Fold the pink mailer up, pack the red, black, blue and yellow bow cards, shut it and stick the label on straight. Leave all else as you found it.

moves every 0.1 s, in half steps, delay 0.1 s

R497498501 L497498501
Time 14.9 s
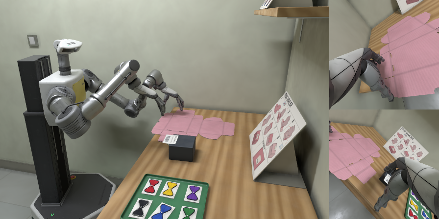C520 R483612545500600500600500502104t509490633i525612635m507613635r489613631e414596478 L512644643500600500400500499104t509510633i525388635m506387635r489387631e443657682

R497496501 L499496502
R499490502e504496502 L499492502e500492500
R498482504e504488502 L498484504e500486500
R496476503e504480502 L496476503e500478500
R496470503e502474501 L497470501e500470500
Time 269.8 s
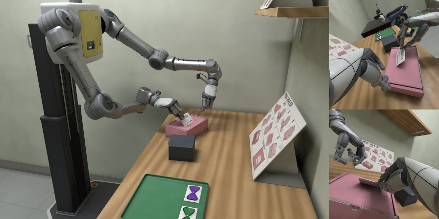C520 R521629571560579487557446438000t518545634i526556636m507557635r489547560e428595521 L554627590476597497509505599010t517468622i518431623m507453580r489456571e491564645

R492516503t494513495i498490496
R495512502t494513495
R496506500t494513495
Rt494513495i498491497
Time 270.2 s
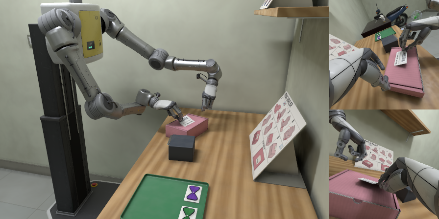C520 R520632572560579487557446438000t518544634i526556636m507557635r489547560e428595521 L554627590476597497509505599010t517468622i518431623m507453580r489456571e491564645

Rt494513495
Rt494513495
R499496497501496498500t494514495i497492497
R500494496501492498500t494514495
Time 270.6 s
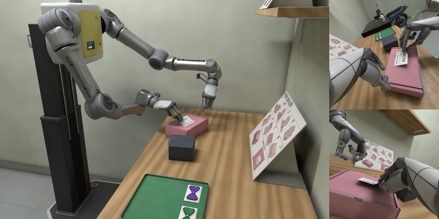C520 R520632572560579487557446438000t518544634i527555636m507557635r489547560e428595520 L554627590476597497509506599010t517468622i518431623m507453580r489456571e491564645

R498496495500490500500t494514495
R497500496t494514494i497492496
Rt494514494
Rt494513495
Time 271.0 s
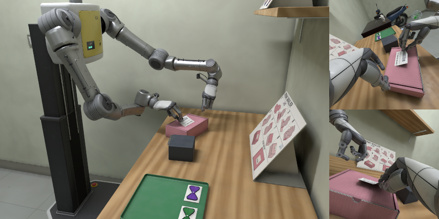C520 R520632571561579491560446441000t518544634i526556636m507557635r489547560e428595518 L554627590476597497509505599010t517468622i518431623m507453580r489456571e491564645

Rt494513495i498491496
R498500499t494513495
Rt494513495
R498502499t494513495i498492497 L480502482
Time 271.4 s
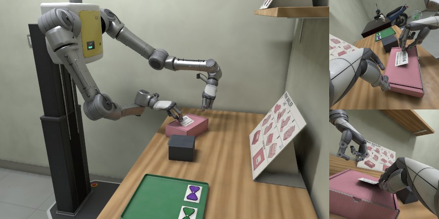C520 R520632571561579490560446441000t518544634i526556635m507557635r489547560e428595518 L554627590476597497509506599010t517468622i518431623m507453580r489456571e491564645

R497506501t494513495 L453508454
R496510500t494513495m499493496 L430514432
R494512499t494513495 L422516426
R496510500t494513495 L419526431
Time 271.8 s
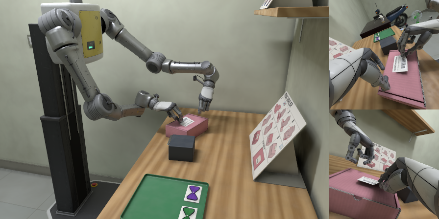C520 R520634571561579490560446441000t518544634i526556635m507556635r489547560e427595518 L544629581476597497509505599010t517468622i518431623m507453580r489456571e483574644

Rt494513495 L420538449e460540501
Rt495513495 L435544469e470530508
Rt495513495 L461538488e485514504
Rt495513495 L483532499e496506494
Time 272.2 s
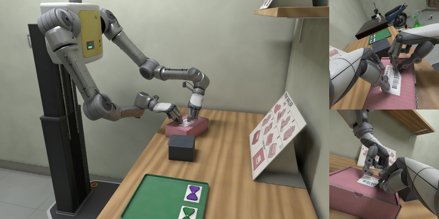C520 R520635571561579490560446441000t518544634i526556635m507556635r489547560e427595519 L530637571476597497509505599010t517468622i518431623m507453580r489456571e475581645

R498498499t495513495 L495532502
Rt495514495 L495532502
Rt495514495 L496528503502500501500t500501502
Rt495514495 Lt500496501i501504500m500500498r500500499
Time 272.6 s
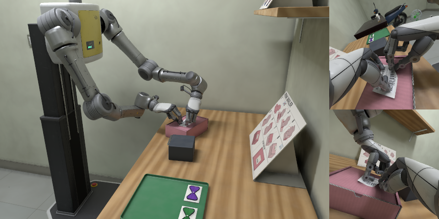C520 R520635571561579490560446441000t517543634i526555635m507556635r489547560e428595519 L530640571477597497509506599010t517468620i518431622m507453580r489456571e476581644

Rt495515495 Lt500490499i501510497m500500496r500500497
Rt495514495 Lt501484497i502515494r500500497
Rt495514495 Lt501487499i502510496m500500497r500500497
Rt495514494 Lt500494501i501506499m500500497r500500497
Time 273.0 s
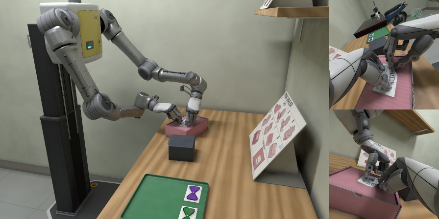C520 R520635571561579490560446441000t517544634i526555635m507556635r489547560e428595519 L530641571476597498509505599000t519458617i520438619m507453576r489456568e476581643

Rt495514494 Lt499501503i500501501m500500497r500500497
Rt495515494 Lt498504504i499499502m500500497r500500497
Rt497507498i499496499m500497499 Lt498506505i499496503m500500497r500499497
R499494497t500500501i500501500m500500501 Lt498507505i499495504m500500497
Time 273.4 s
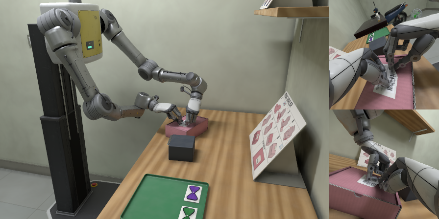C520 R520635571561579490560446441000t517543634i526555635m507556635r489547560e428595519 L530641571476597497509505599000t519457617i520439619m507453573r489456565e476581644

R502494496t500499500m500501500 Lt498508505i499494504m500499499r500499499
Ri500502500 Lm500500501r500500501
Rt500500499m500502499 Lt498509505i499493504m500500503r500500502
R495498497t500500499i500502500m500502500 Lm500500504r500501503
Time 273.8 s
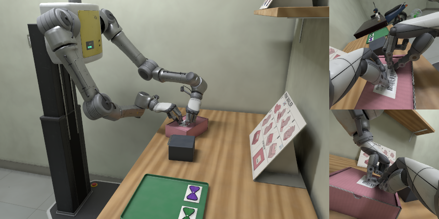C520 R520635571561579491560446441000t517541635i526557635m507557635r489547560e428595519 L530640571476597497509505599000t519457617i520439619m507453571r489455564e476581644

R491498500t500498499i500503500m500504500 Lm500500504r500501503
R487498500t500498499i500503500 Lt498510505m500500503r500501503
R482496500 Lm500500502
R478496501 Li498492504m500500502r500500502
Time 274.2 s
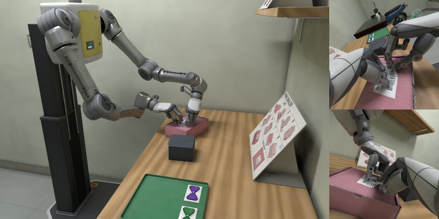C520 R519635571561579490560446441006t517538634i526560635m507561635r489547560e427596519 L530640571476597497509505599000t519457617i520439619m507453576r489457568e475581644

R473494501
R466492502
R454488505e483506490 Lm500500501r500500501
R438482511t500499500i500501500m500501500r500499501e473508487
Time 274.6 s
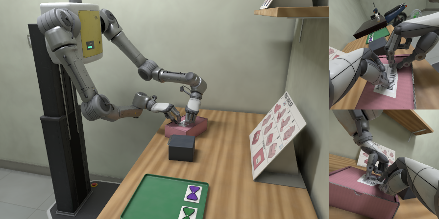C520 R515635572561579490560446441007t517538634i526560635m507561635r489547560e424597517 L529640571476597497509505599000t519458617i520438620m507453578r489456569e475581644

R446486506t500498500i500505500m500504500r500498505e475508488 L500510504
R461486504r500499506 L500490504
R474486499t500497500i500505500m500504500r500499506 L481480498
R477484498i499503500m500503500r500499505 L447482486
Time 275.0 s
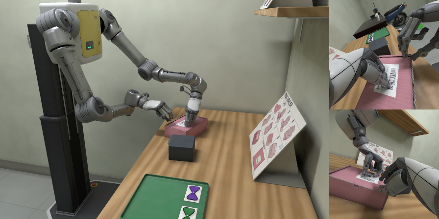C520 R505631573561579491560447441013t516536634i526565635m507565635r489545566e419598515 L529639571476597498509505599005t517465621i518433623m507453578r489456570e475582645

R472482498t499496500i499504500m500504500r500498504 L435498483t500502501i500498501m500500502r500500502e468526521
R470482499i500504500m500504500r500499503 L458518491i500499500
R480490500 L487518499r500500501
R503500499 L500500500500500500500
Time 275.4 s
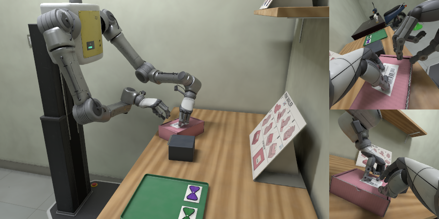C520 R500628572561579491560446441021t516532634i526570635m507570635r489543571e417599514 L521639569476597497509505599010t517468621i518430623m507453580r489456571e470585648

Lt500501501
hold
R496498500
hold
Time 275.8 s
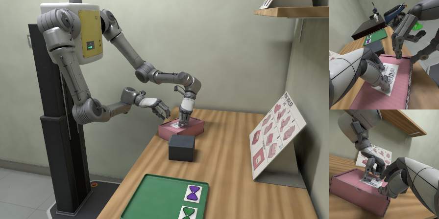C520 R501629572561579490560446441022t516532634i526570635m507570635r489543571e417599514 L521639568476597498509505599010t517467622i518430623m507453580r489456571e470586648

Lt500502501
R495498502 L497508501
R488498503t500498500i500501500m499501500 L496518500499500502500
R481494502t499497500i500502500m499503500 L496522500
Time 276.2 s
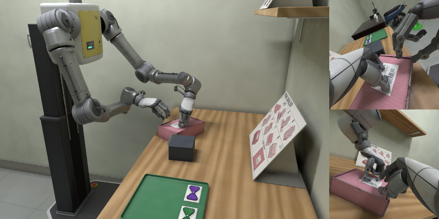C520 R500628572561579490560446441023t516532634i526570635m507570635r489543571e416599514 L521639568476597497509505599010t517468621i518430623m507453580r489456571e470585648

R478488499m500502500 Lt499502503
R477486498t499496500i500504500m500504500 L496508503i499500502
R477486498t500498500i500502500m500501500 L496494503
R477486498t499496500i500504500m500504500 L509490518
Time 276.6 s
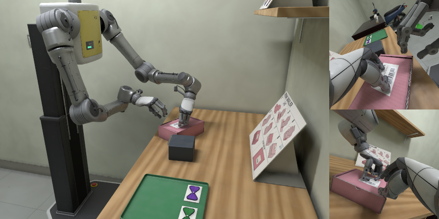C520 R496626573561579491560446441030t515528634i526574635m507574635r489543571e414600513 L521639569476597497509505599010t517467622i518430624m507453580r489456571e470585648

R474482499t500499500i500501500m500501500 L526490539
R471482500t499496500i500504500m500504500 L528504540i500501499
R474484499t500499500i500501500m500501500 L512522521t500499499
R474484499t499496500i500504500m500504500e476506500 L500526504
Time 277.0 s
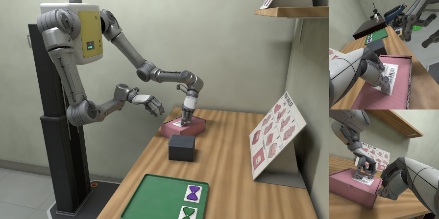C520 R491623572561579491560446441037t514524634i526577635m507577635r489543571e411600512 L525639574475597497509506599012t517468623i517428625m507453580r489457571e472584650

R477486498t500499500i500501500m500501500e470508503 Li500504499
R478486499t499496500i500504500m500504500e467510504 L499510502
R480488500t499493500i500506500m500507500e470508503 L501496503
R485488499e477506502 L513490519t500500502i501505500
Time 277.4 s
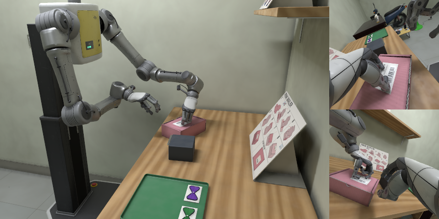C520 R486620572561579491560446441043t514521634i526581635m507581635r489543571e404602513 L525639574476597497509505599012t517468621i518428624m507453580r489457571e473584650

L528490540
L526502539
L512522521
L501524503i500503498
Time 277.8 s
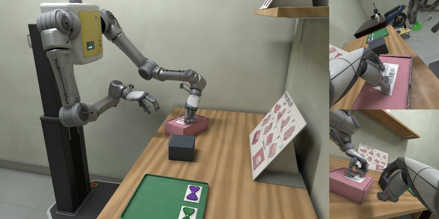C520 R485619572561579490560446441053t513516634i526585635m507586635r489543571e403602513 L530639580475597497509506599010t517468622i518430625m507453580r489457571e475581652

L497522501
L497510501
L499496502
L510490493t500500503
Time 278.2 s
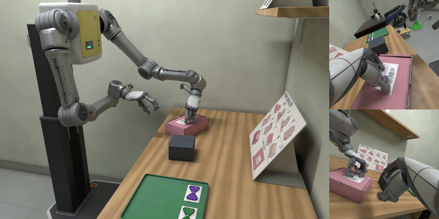C520 R484619572561579491560446441053t513516634i526585635m507586635r489543571e403602513 L530639580476597497509505599011t517468621i518430624m507453580r489457571e475581652

L522490482i500504499
L518502480
L505522489
L497524496i500504498
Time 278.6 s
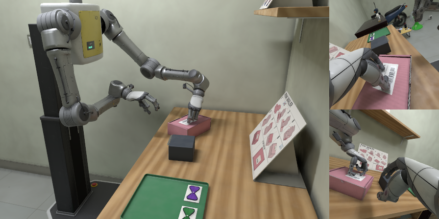C520 R485619572561579490560446441053t513516634i526585635m507586635r489543571e403602513 L534639578475597497509505599010t517467623i518430624m507453580r489457571e478578648

hold
L497512501t500501502
L497496501
R501500498 L506490492
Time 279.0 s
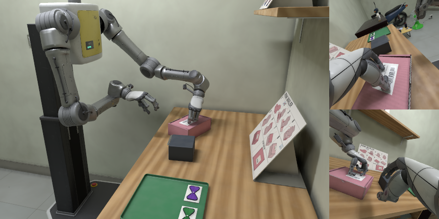C520 R484619572561579490560446441053t513516634i526585635m507586635r489543571e403602513 L534639577476597497509505599010t517468622i518431624m507453580r489457571e478578648

L520490481
L518502480i500503498
L509522491
L498524499t500502501
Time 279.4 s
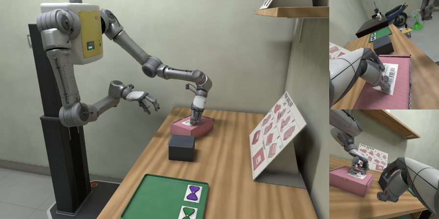C520 R485619572561579490560446441053t513516634i526585635m507586635r489543571e403602513 L537639574475597497509505599010t517468622i518431624m507453580r489457571e482575643

Li500502498
L498496508t499503503i500501499
L502464514t499504503i500500499
L505444522t498508503i499498499
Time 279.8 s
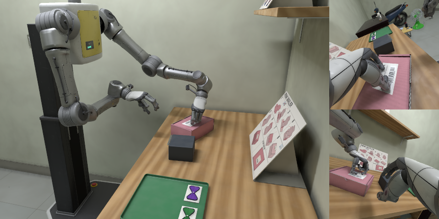C520 R485619572561579491560446441053t513516634i526585635m507586635r489543571e403603513 L538639575476597498509505599010t517467622i518431623m507453580r489457571e482575644

L506442529t499505502i499500499
L505454536t500503500i499497500
L508462535t500498498i499499500
L510466531t500501498i499495500
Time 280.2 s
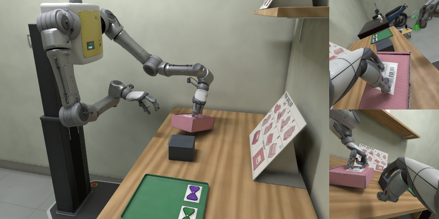C520 R484619572561579490560446441053t513516634i526585635m507586635r489543571e403602513 L539628581476597497509505599017t516474624i518428623m507453580r489457571e482574651

L512466532t500499499i499498500
L512464532t500503500i499495500
L511466534t500501500i499497500
L511464534t499505500i498495500
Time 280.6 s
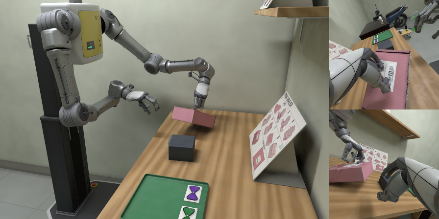C520 R485619572561579491560446441053t513516634i526585635m507586635r489543571e403602513 L542622588475597497509505599020t516474623i517422624m507453580r489457571e484572656

L510466531t500502499i499498499
L510466531t500504500i499496499
L510466531t500502500
L511466534t499505501i499496501
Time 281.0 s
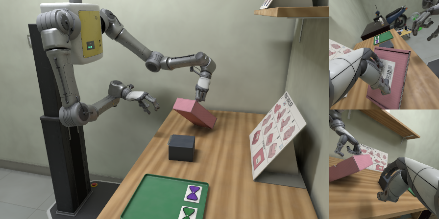C520 R485619572561579490560446441053t513516634i526585635m507586635r489543571e403602513 L545615594476597497509505599027t515478622i516417623m507453580r489457571e485570660

L509466533t499505502i500501501
L509466533i500499502
L510468531t498506505i500496506
L508476521t498508506i500493507
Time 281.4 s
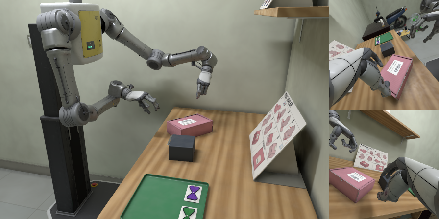C520 R485619572561579490560446441053t513516634i526585635m507586635r489543571e403602513 L547609601476597497509505599033t514483624i516415625m507453580r489457571e487567665

L502488510i500495505
Lt499504502
Lt500501501
Lt500499500
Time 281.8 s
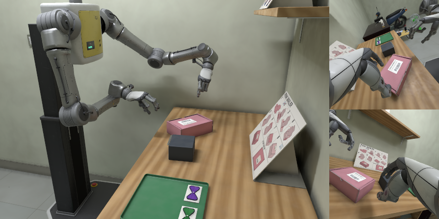C520 R485619572561579490560446441053t513516634i526585635m507586635r489543571e403602513 L548607603475597497509505599044t512490630i516409632m507453580r489457571e487566665

hold
hold
L497498496
L498496495
hold
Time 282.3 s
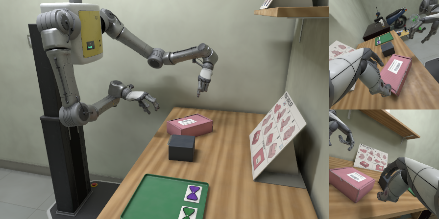C520 R485619572561579490560446441053t513516634i526585635m507586635r489543571e403602513 L548607603475597497509505599042t512489630i516409632m507453580r489457571e488566665

L498498499
hold
L497502496t500498498i500503498
L492512483t500495500i500505500
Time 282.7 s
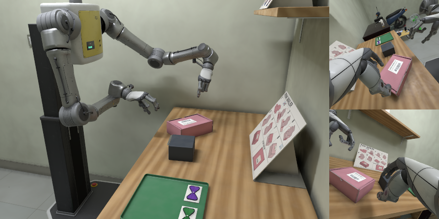C520 R485619572561579490560446441053t513516634i526585635m507586635r489543571e403602513 L548607603475597497509505599042t512489630i516409632m507453580r489457571e488566665

L489522471500502500500t500500499i500501500
L487528465t500498497i500502497
L488528464t500496499i501503500
L488530464t500501500i500499500
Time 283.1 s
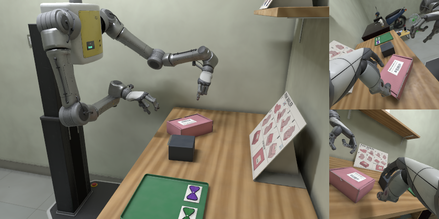C520 R485619572561579490560446441053t513516634i526585635m507586635r489543571e403602513 L547612597475597497510505599037t513486628i516413629m507453580r489457571e487568660

L487530465t501499497i500501497
L487528465t501498495i500502495
L489528466t501495495i500505494
L489528466i500504497
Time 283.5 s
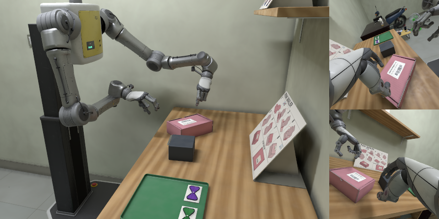C520 R485619572561579490560446441053t513516634i526585635m507586635r489543571e403602513 L545618590475597497510505599033t514483624i516416626m507453580r489457571e486570655

L487528465t501496499i501504499
L487528465t501494500i501504500
L489528466t501492500i500505500
L489528466t501493500i500505500
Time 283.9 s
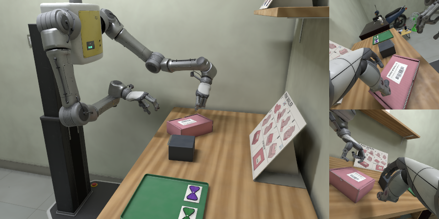C520 R485619572561579490560446441053t513516634i526585635m507586635r489543571e403602513 L543624583475597497510505599024t515477622i517421624m507453580r489457571e485571650

L487528465t501495500i501505500
L487530465t501496500i501505500
L488530468t500498499i500503499
L490536480t501491498i501509497m500500498r500500498
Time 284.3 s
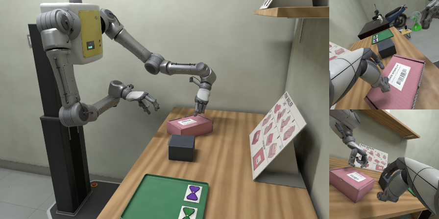C520 R485619572561579490560446441053t513516634i526585635m507586635r489543571e403602513 L541631576475597497510505599014t516470622i518428624m507453580r489457571e485572644

L489544490t500498500i500502500m499500500r499500500
L494548499t500496499i500504499r500500499
L496542500t499503501i499498502m500500501r500500501
L497522501
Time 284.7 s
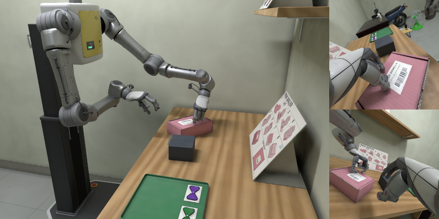C520 R485619572561579490560446441053t513516634i526585635m507586635r489543571e403602513 L540639574475597497510505599006t517465620i518433622m506453580r489456570e484572639

L496512503i499497502
L496492503t499504503
L494478508t499505503i499496502
L483478523500502500500t499505503i499496502
